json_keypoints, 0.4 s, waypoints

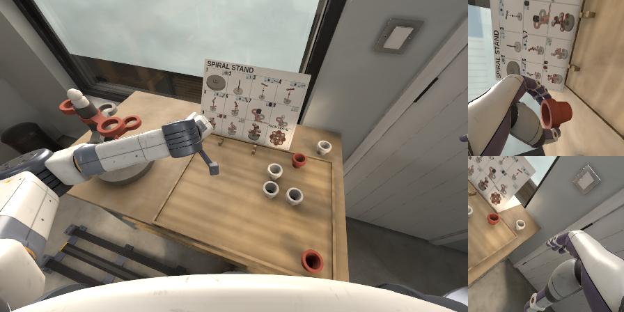R 304 -450 349, 0 0 -100, 100 0 0, 96, tips 15 -12 123, 21 106 124, 4 106 125, -13 107 122, -28 104 102. L 538 136 161, 38 51 -77, -80 60 0, 47, tips 15 -15 124, 24 -77 125, 7 -77 125, -10 -42 56, -22 -42 51. Base. Head 0 52. Camera 125 0 593, 62 0 -79, 0 -100 0
{"right": {"points": [303.9, -450.0, 469.1, 246.0, -449.9, 349.1, 362.0, -449.9, 349.2], "thumb": [14.9, -12.0, 123.1], "index": [21.1, 105.6, 124.2], "middle": [3.9, 106.3, 125.3], "ring": [-12.6, 106.7, 121.6], "little": [-28.1, 104.4, 102.2]}, "left": {"points": [491.8, 74.4, 253.4, 510.7, 156.3, 161.4, 564.6, 115.9, 161.1], "thumb": [15.0, -14.6, 124.4], "index": [23.8, -77.2, 125.5], "middle": [6.5, -76.7, 125.0], "ring": [-10.5, -42.3, 55.9], "little": [-21.9, -41.8, 50.9]}, "base": [0.0, 0.0, 0.000], "head": [0.000, 0.908]}

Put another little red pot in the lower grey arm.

{"right": {"points": [304.0, -450.0, 468.9, 246.0, -450.1, 348.9, 362.0, -450.1, 348.8]}, "left": {"points": [551.7, 216.9, 249.1, 545.7, 298.0, 157.1, 596.5, 284.4, 156.8], "thumb": [15.4, -32.5, 121.4], "index": [22.9, -68.8, 124.4], "middle": [6.3, -67.4, 122.9], "ring": [-10.7, -42.6, 55.6], "little": [-21.5, -41.8, 50.9]}, "base": [0.1, 0.1, 0.000]}
